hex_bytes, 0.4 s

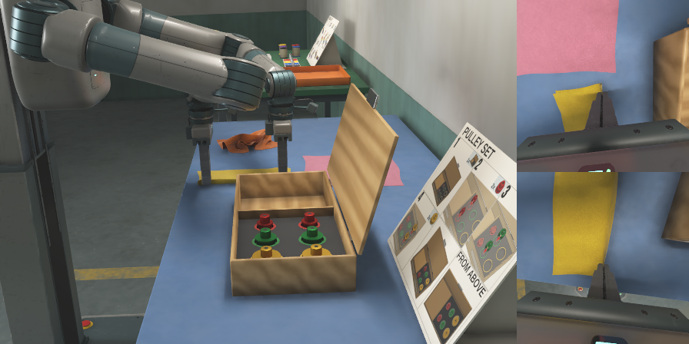R -167 559 1539, 0 100 0, 1 0 -100, 3. L 46 558 1544, 0 100 0, 1 0 -100, 2. Base. Camera 1379, -1 33 94, 100 4 0

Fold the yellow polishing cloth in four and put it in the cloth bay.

7F980B7FE800800800C6C8038057FE800800800C7A800800800
